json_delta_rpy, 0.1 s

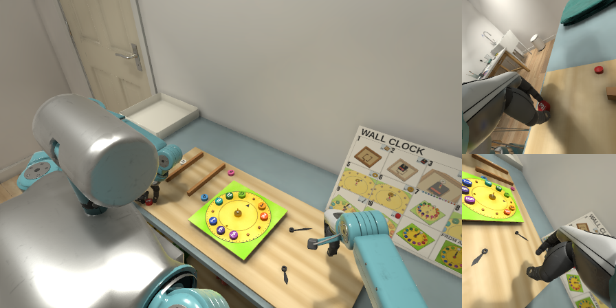R 474 -303 149, 1 0 -100, 83 56 1, 19, tips 15 23 124, 15 71 125, 6 44 74. L 341 288 28, 0 0 -100, 71 -71 0, 12, tips 15 -28 124, 15 -67 126, 6 -43 74. Base. Camera -8 -421 801, 58 52 -62, 64 -77 -4

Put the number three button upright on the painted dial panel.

{"right": {"grip": 0.19}, "left": {"grip": 0.10, "index": {"index_x": 0.0, "index_y": -1.2, "index_z": 0.0}}}
